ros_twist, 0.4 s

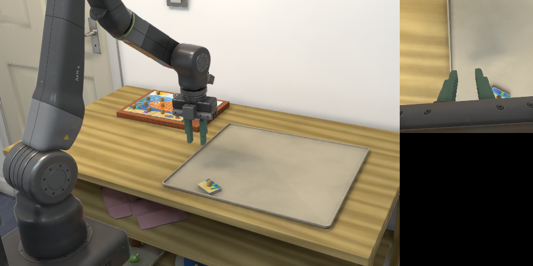R 474 -132 86, 1 1 -100, 15 -99 -1, 28. Base. Camera -525 -791 683, 76 49 -44, 52 -85 -5

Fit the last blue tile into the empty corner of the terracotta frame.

twist: {linear: {x: -0.154, y: -0.152, z: -0.007}, angular: {x: 0.01, y: 0.00, z: -0.03}}
gripper: {position: 0.028}
cmd_vel: {linear: {x: 0.000, y: 0.000}, angular: {z: 0.000}}
